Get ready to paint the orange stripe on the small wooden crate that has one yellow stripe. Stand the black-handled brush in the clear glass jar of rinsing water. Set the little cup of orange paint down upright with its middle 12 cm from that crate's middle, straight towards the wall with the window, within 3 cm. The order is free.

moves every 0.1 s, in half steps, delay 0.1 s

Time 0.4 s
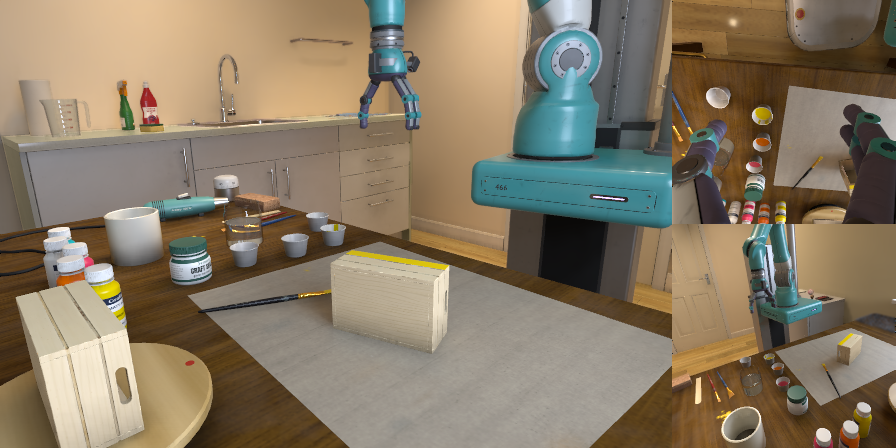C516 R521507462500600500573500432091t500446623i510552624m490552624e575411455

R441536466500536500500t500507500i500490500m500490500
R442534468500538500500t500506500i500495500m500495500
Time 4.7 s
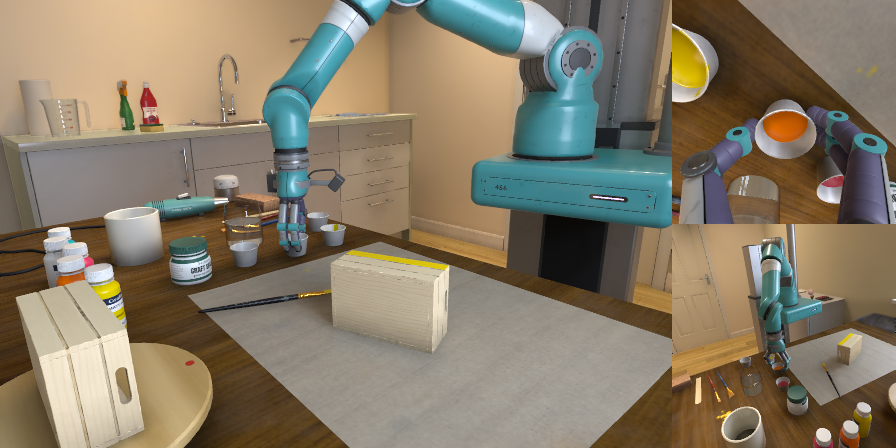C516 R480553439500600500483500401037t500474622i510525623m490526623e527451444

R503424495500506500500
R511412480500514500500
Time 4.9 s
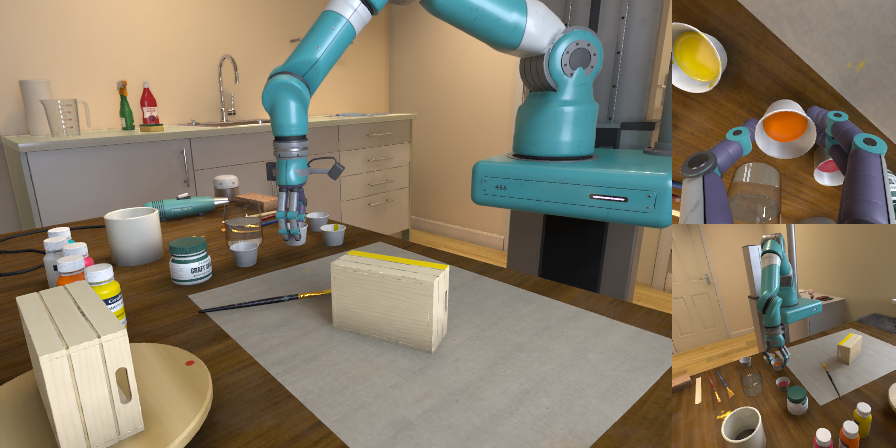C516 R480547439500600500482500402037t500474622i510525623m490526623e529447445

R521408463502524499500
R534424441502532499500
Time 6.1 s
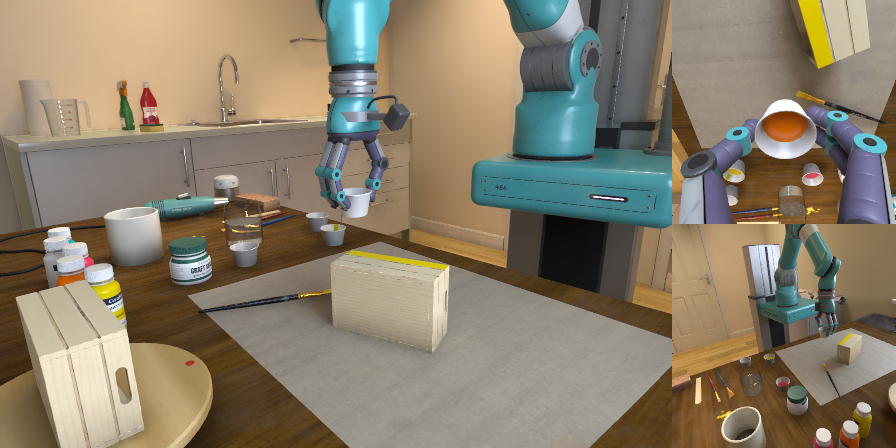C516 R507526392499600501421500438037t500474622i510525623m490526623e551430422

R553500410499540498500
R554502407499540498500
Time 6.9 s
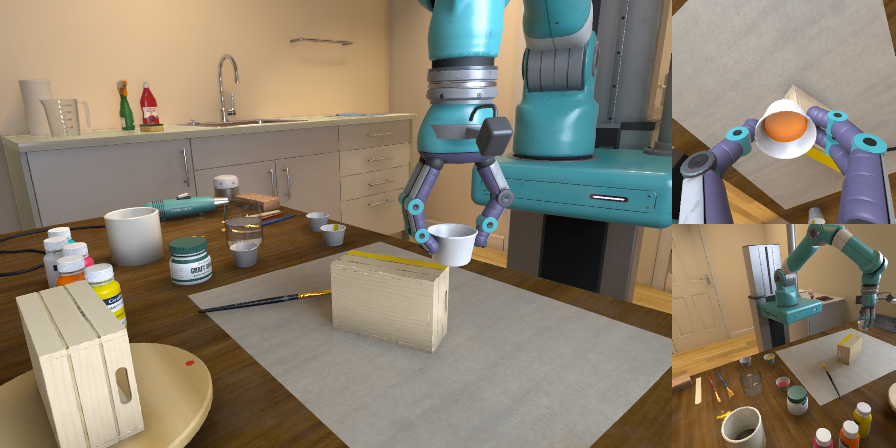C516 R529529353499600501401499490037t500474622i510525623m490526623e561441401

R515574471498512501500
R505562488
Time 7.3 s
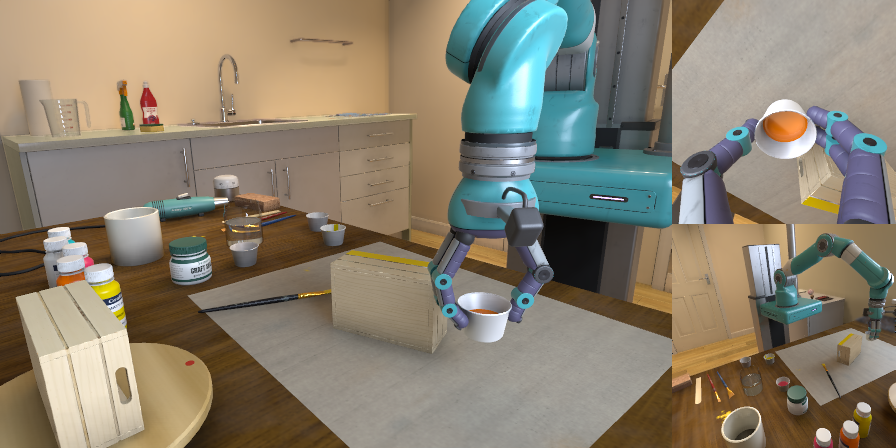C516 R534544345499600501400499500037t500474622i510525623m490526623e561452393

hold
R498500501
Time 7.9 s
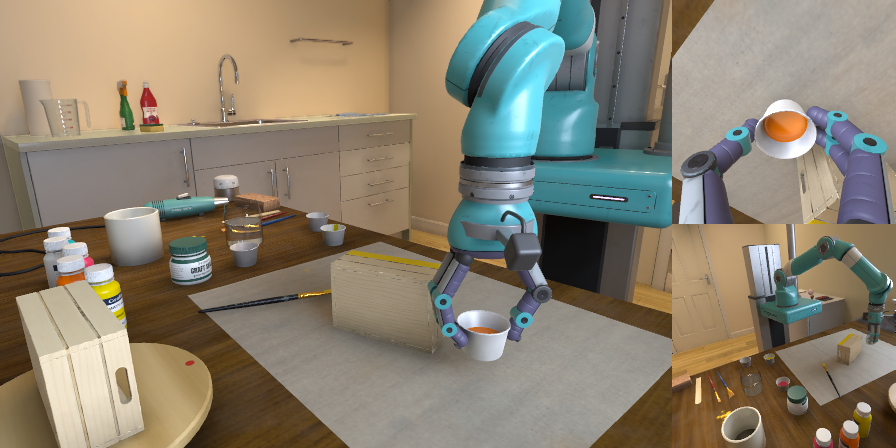C516 R534547345499600500400499500037t500474622i510525623m490526623e561453393

R506526498499500498500
R502528499
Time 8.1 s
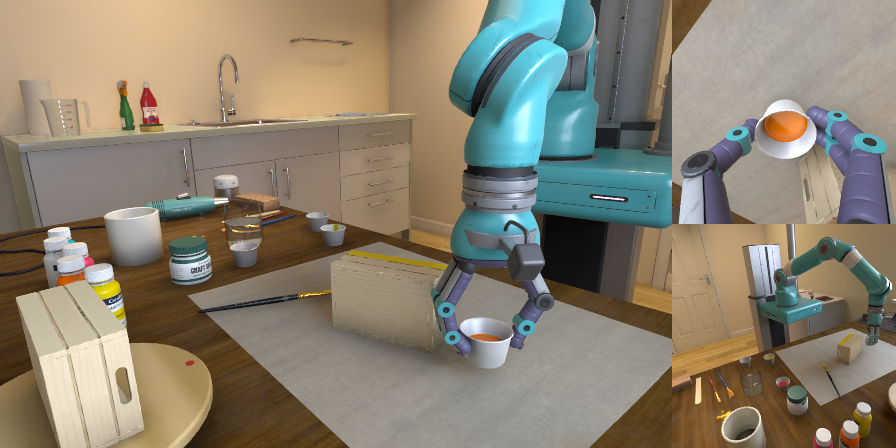C516 R535550345500600500400500500037t500474622i510525623m490526623e561454392

R500522500
R500514500
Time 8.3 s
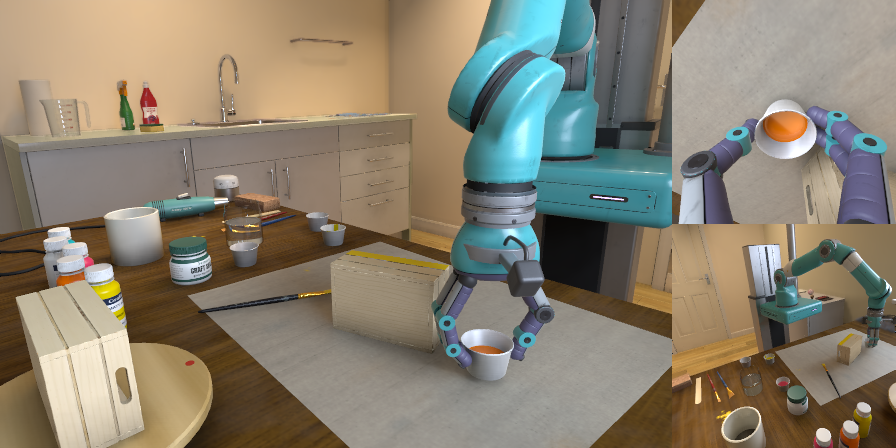C516 R535553345500600500400500500037t500474622i510525623m490526623e560456391

R500508500500498500500
R500502500
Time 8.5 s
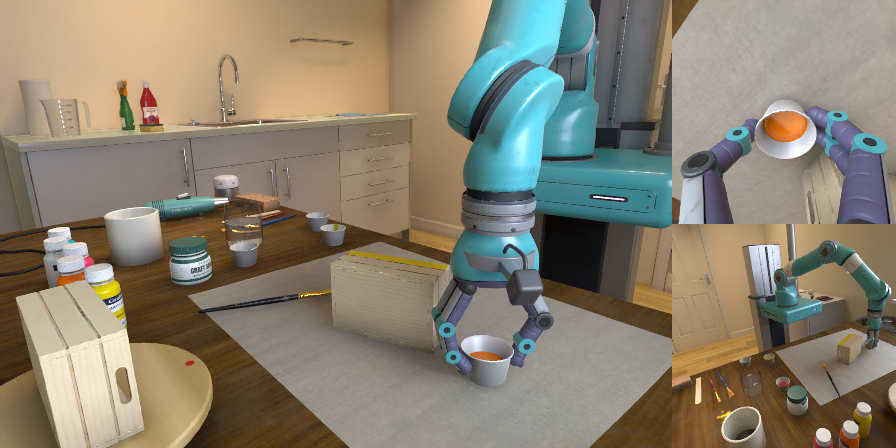C516 R535554345500600500400500500037t500474622i510525623m490526623e560458391

R500500500500500500500
hold
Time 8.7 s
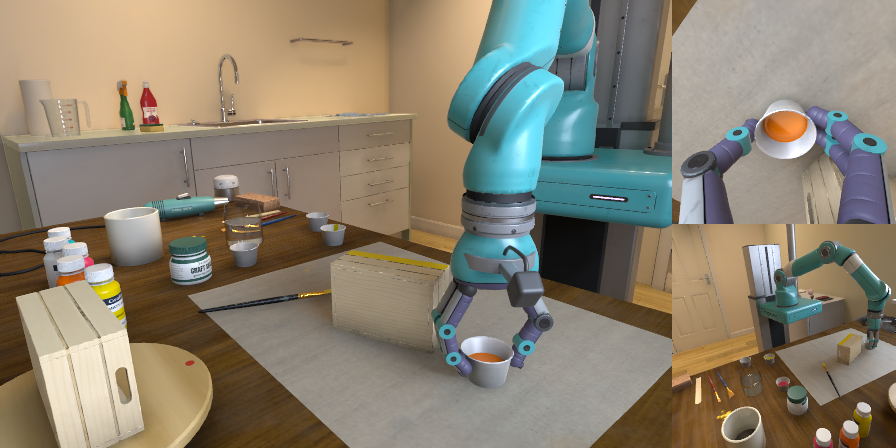C516 R535554345500600500400500499037t500474622i510525623m490526623e560458391

hold
hold
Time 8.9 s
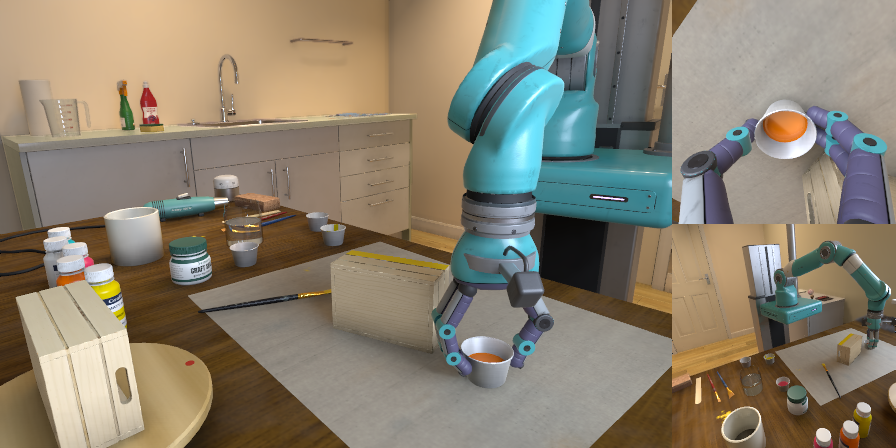C516 R535554345500600500400500500037t500474622i510525623m490526623e560458391

hold
hold
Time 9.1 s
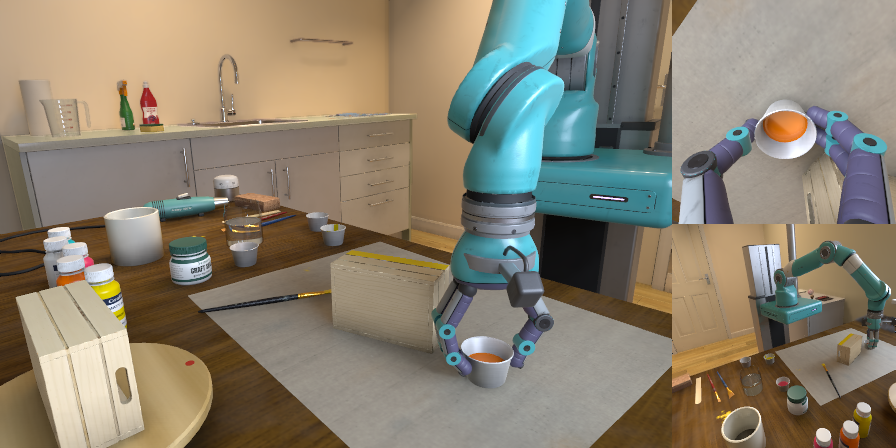C516 R535554345500600500400500500037t500474622i510525623m490526623e560458391

hold
hold
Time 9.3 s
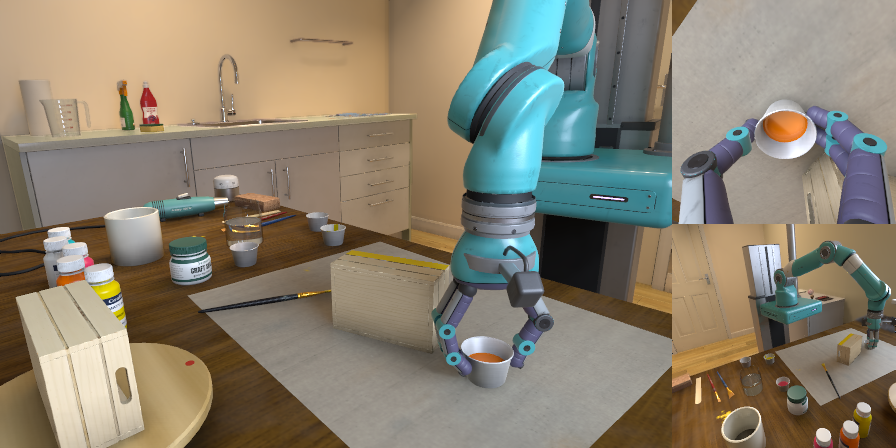C516 R535554345500600500400500500037t500474622i510525623m490526623e560458391

hold
hold
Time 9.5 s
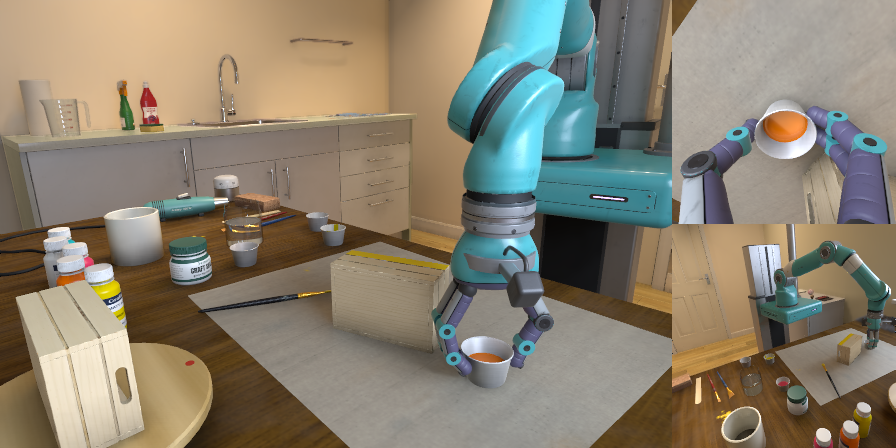C516 R535554345500600500400500500037t500474622i510525623m490526623e560458391

hold
Rt500503500i500498500m500495499
Rt500494503i500506502m500505502
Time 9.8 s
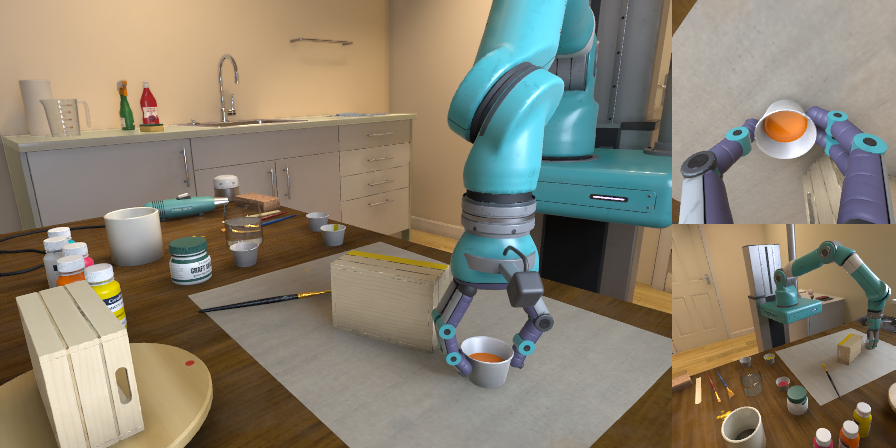C516 R535554345500600500400500500037t500474622i510525623m490526623e560458391

Rt500478504i500519503m500519503
Rt500468501i500532501m500532501
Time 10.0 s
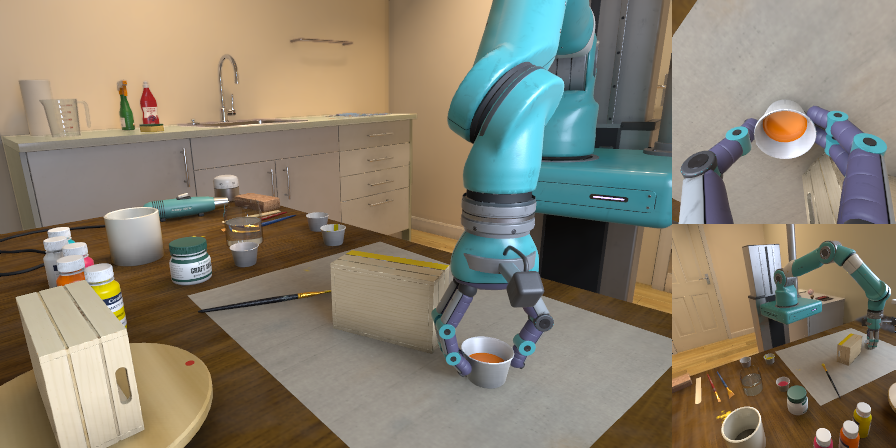C516 R535554345500600500400500500039t500473623i510526624m490527624e560458391

Rt500470497i500531498m500527498
Rt500481496m500516497
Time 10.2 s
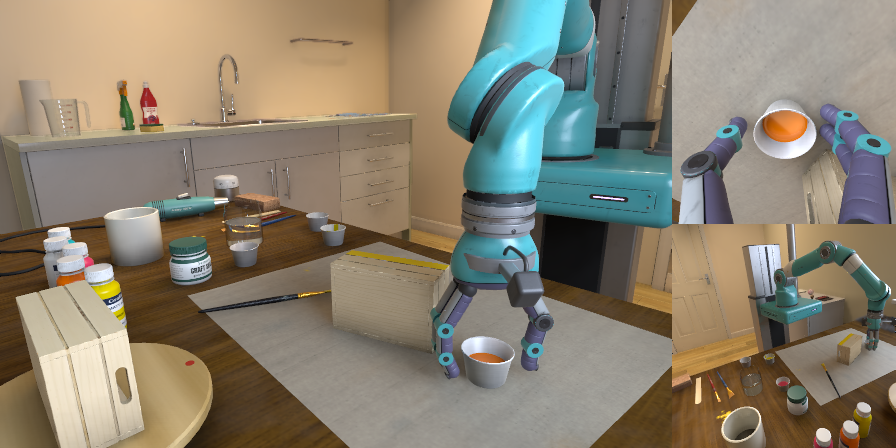C516 R535554345500600500400500500073t500455626i510542626m490543627e560458391

Rm500510497
Ri500504499
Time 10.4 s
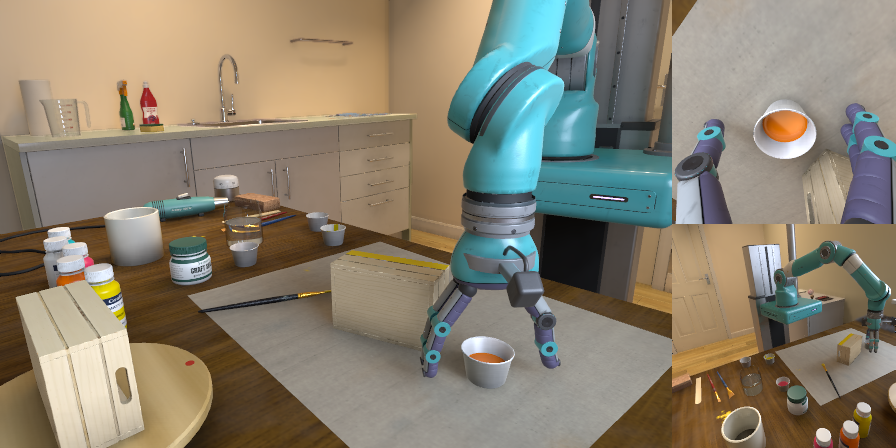C516 R535554345500600500400500500104t500440623i510559624m490557625e560458391

hold
R500488500t500508500i500492500m500491500
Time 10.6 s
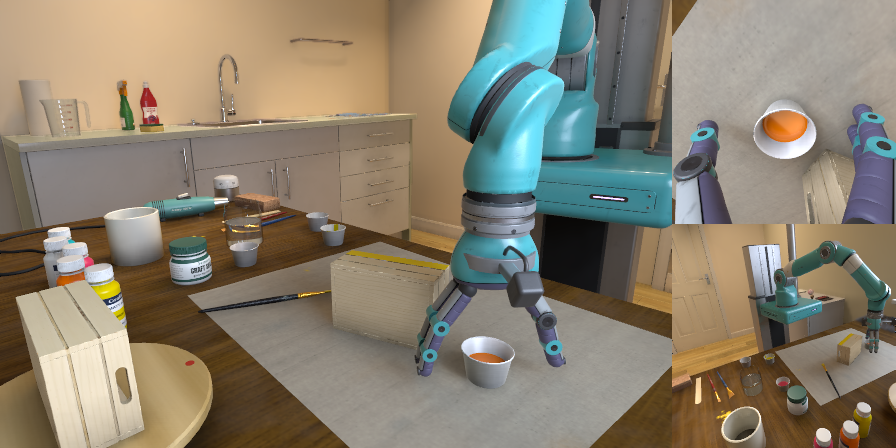C516 R535554345500600500400500500106t500437622i510562623m490562623e560458391

R500468500t500512500i500488500m500488500
R500444500500504500500t500511500i500489500m500489500
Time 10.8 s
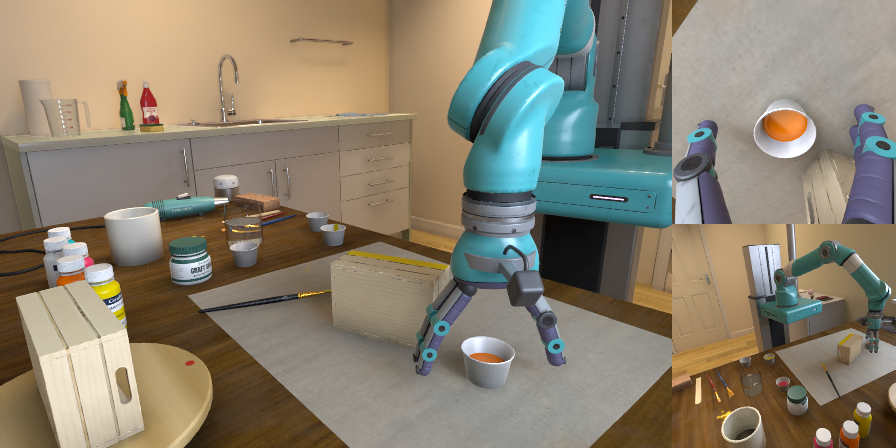C516 R535553345500600500400500500106t500438623i510561624m490560623e560457391

R500424500500514500500t500509499i500490499m500490499
R493410506502522501500t500507500i500490498m500489497
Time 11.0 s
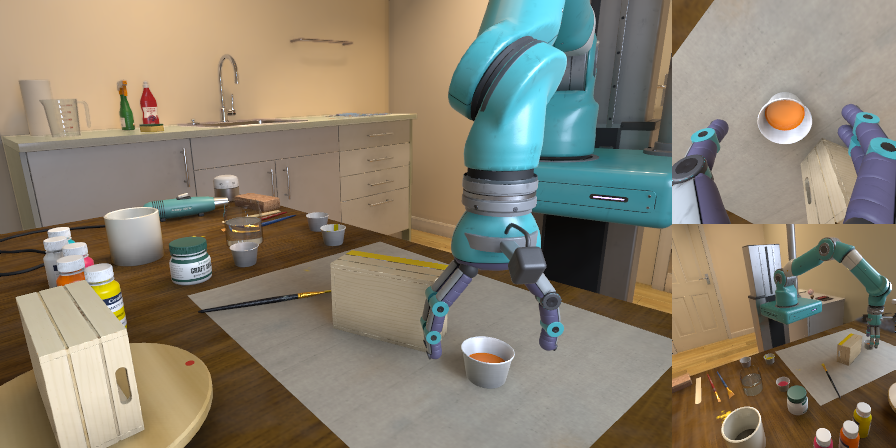C516 R535548345500600500400500501089t500447623i510552624m490551623e561454392

R481402513502530501500t500506500i500490495m500489494
R460422527501534502500t500506498i500488489m500487487
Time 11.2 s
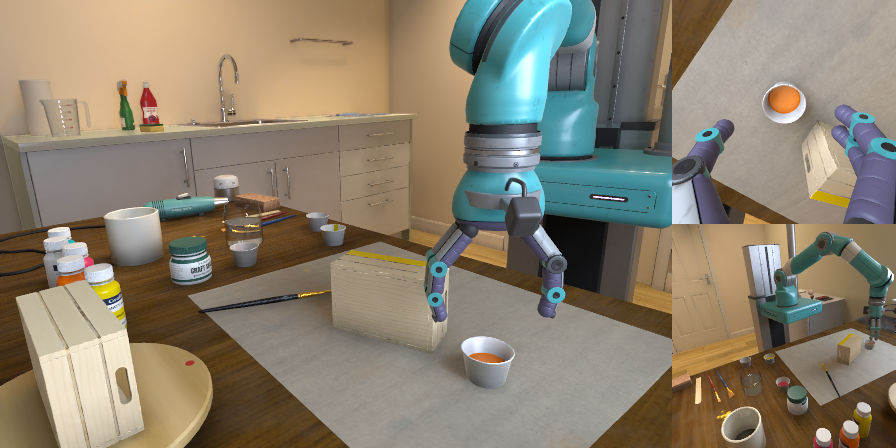C516 R534538345500600500400500509078t500452623i510545623m490545623e562448395

R433460545501536502500t500507495i500488487m500488488
R417490553501538502500t500507492i500489490m500489492
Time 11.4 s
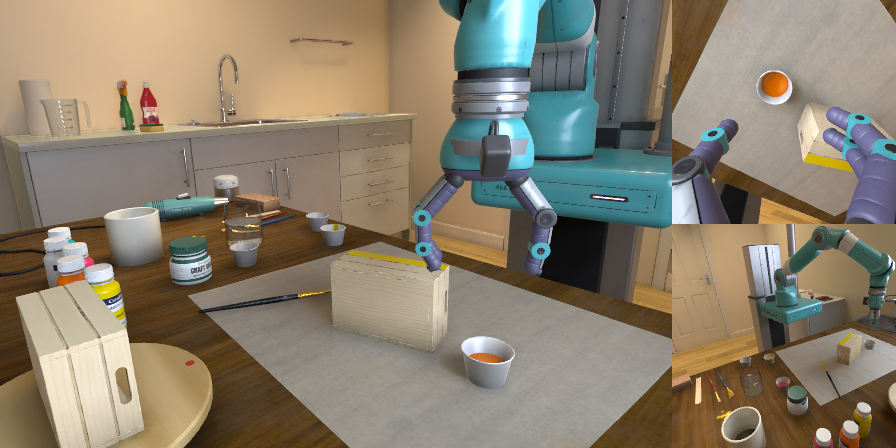C516 R530529348499600500402499521067t500455622i510538619m490536617e561443398

R413502556501540502500t500508490i500491495m500495497
R415506555501540502500t500511490i500497499m500496499
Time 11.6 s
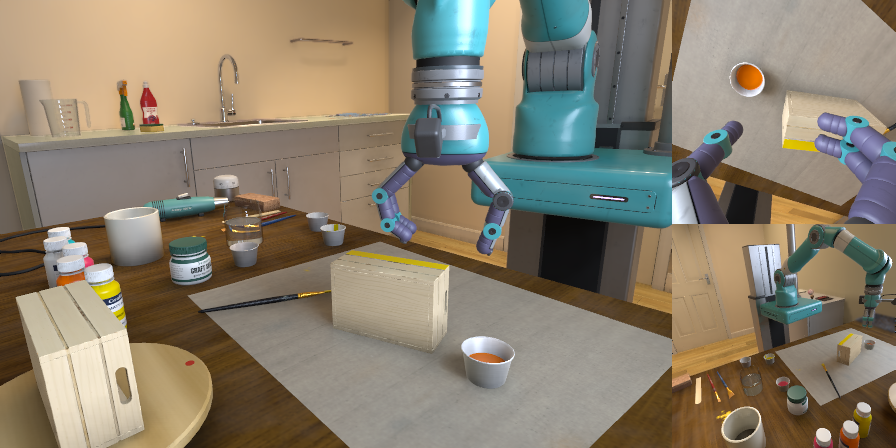C516 R522528354498600500406498535054t500460618i510530610m490529610e557443402

R417506555501538502500t500509493i500496500m500496500
R419508553501538504500t500507496m500497500
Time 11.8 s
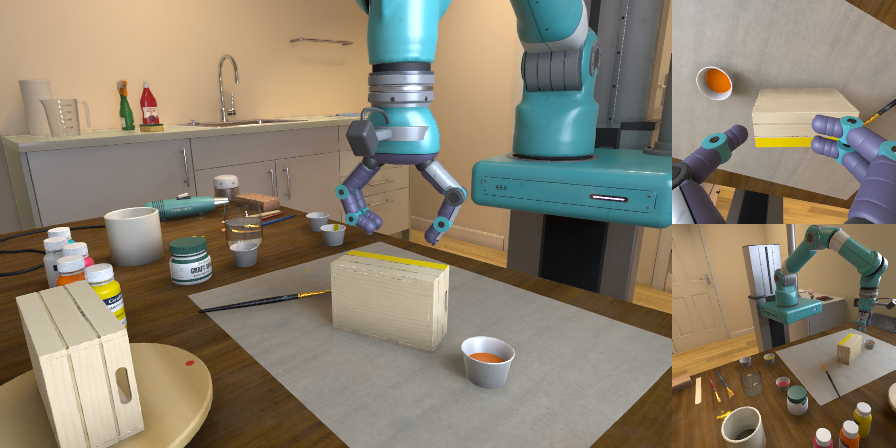C516 R513528360498600501412498548045t500467612i510526609m490526609e553444404

R419508553501538504500t500505499
R419506553499538504500t500496504i500498499m500498499
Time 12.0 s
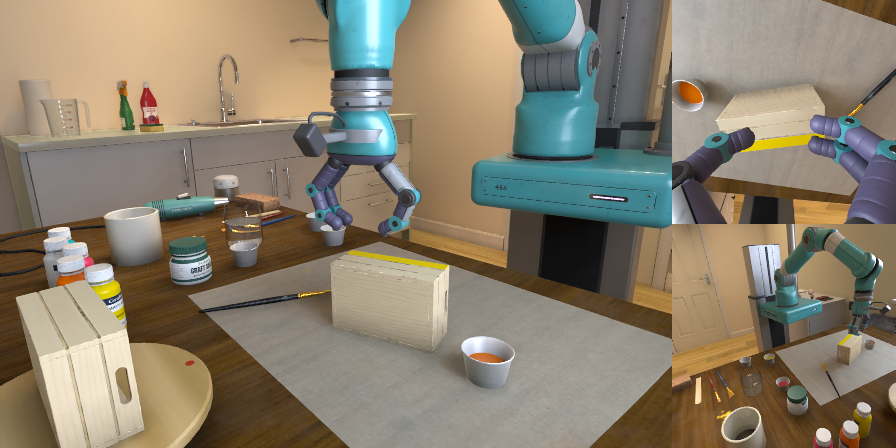C516 R504529365497600501420497560038t500472608i510525609m490524609e548446407

R417506555499538502500t500502500i500499500m500499500
R414508558499538502500
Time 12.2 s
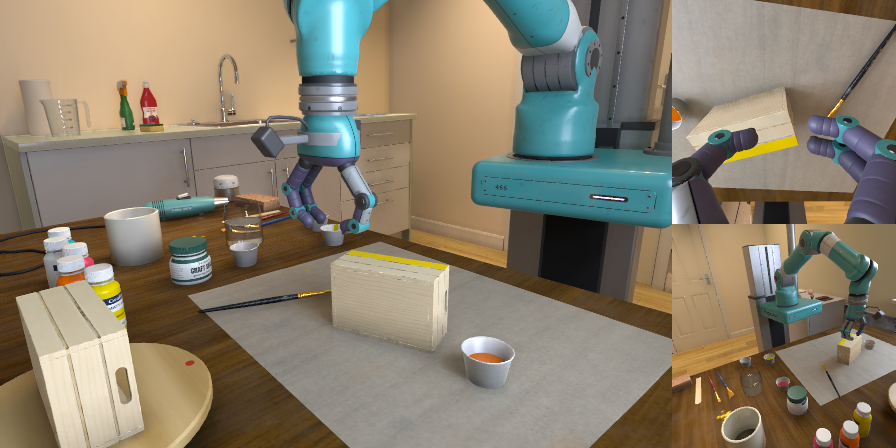C516 R495530371496600501430497571036t500473609i510524609m490523609e544448410

R412508557499538504500t500504498m500501500
R415522555499536504500
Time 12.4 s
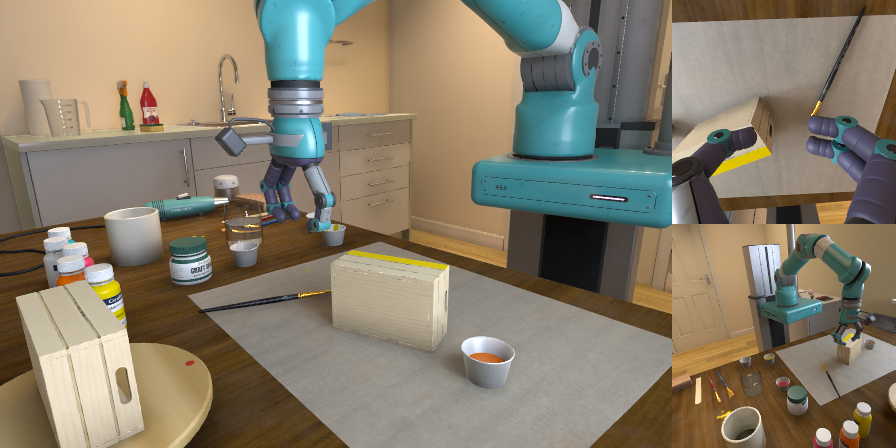C516 R486530377496600501440497580035t500473609i510523609m490523609e539452413

R426548549499536504500
R445572535499532502500
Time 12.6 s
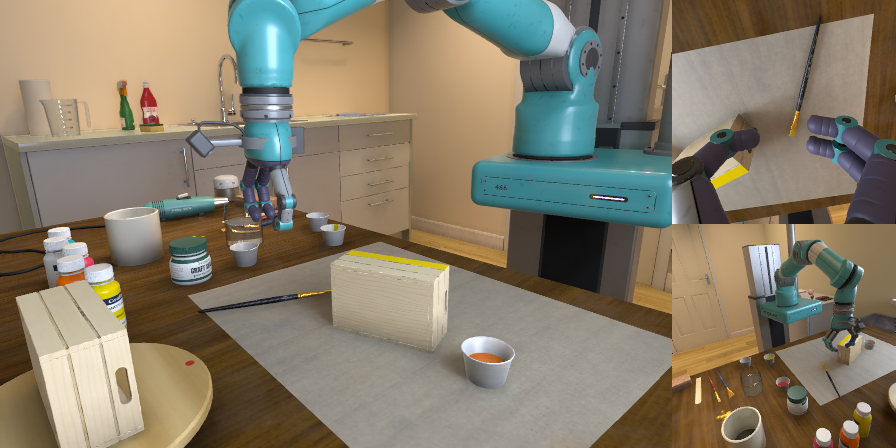C516 R477532383495600501452497588034t500475608i510523609m490523609e534458416

R471586516501526502500
R491582504501518502500
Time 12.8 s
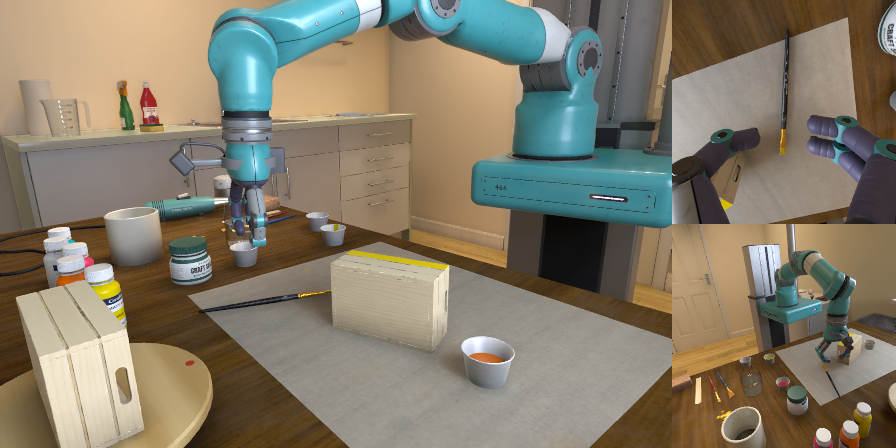C516 R471540388495600502463497593034t500475608i510523609m490524609e530467417

R498564501
R500542500
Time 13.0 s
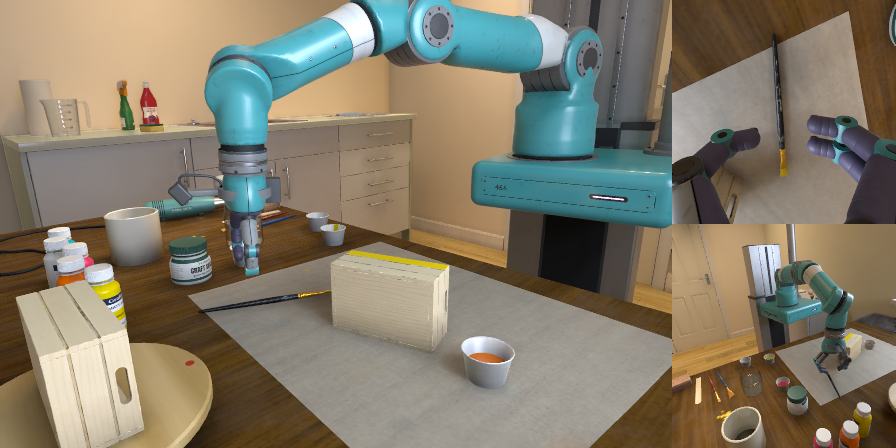C516 R469549388495600502470496595034t500475608i510523609m490524609e529475417

hold
hold
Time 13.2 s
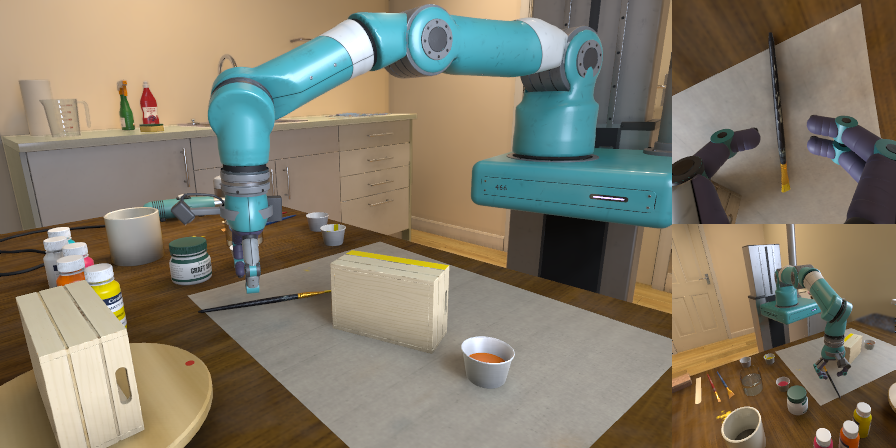C516 R469554389494600502471496596034t500475608i510523609m490524609e528478417

hold
hold
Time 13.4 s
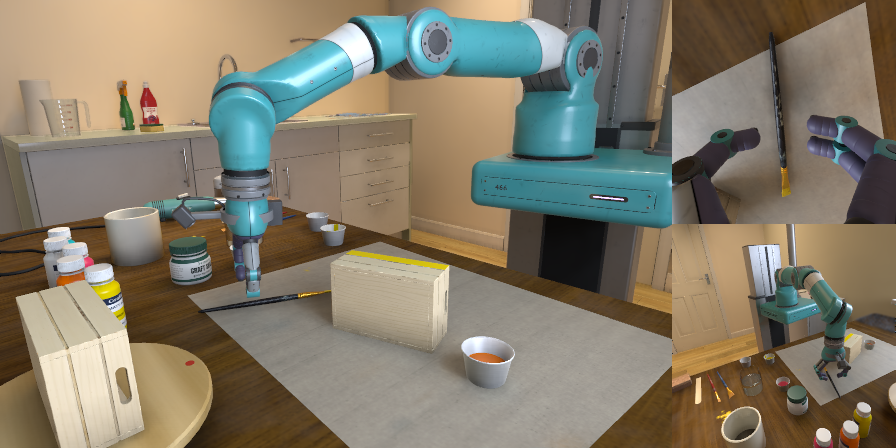C516 R469554388494600502471496596034t500475608i510523609m490524609e528478417

R499502498t500504500i500495500m500495500
R501508498
